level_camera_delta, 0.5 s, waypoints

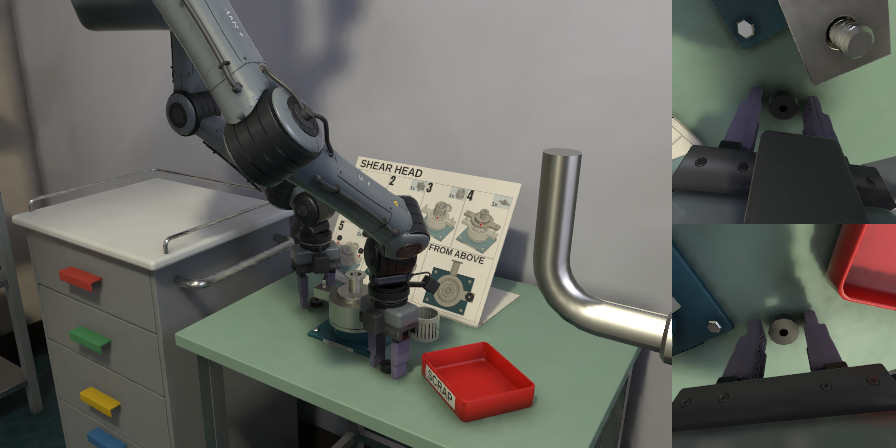R 82 578 935, 0 100 0, 65 0 -76, 41. L -50 575 1192, 0 100 0, -95 0 -30, 46. Base. Camera 593, 0 32 95, 100 1 0

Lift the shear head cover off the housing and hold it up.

R501482501500500500504 L500476500500500500499 B500500500
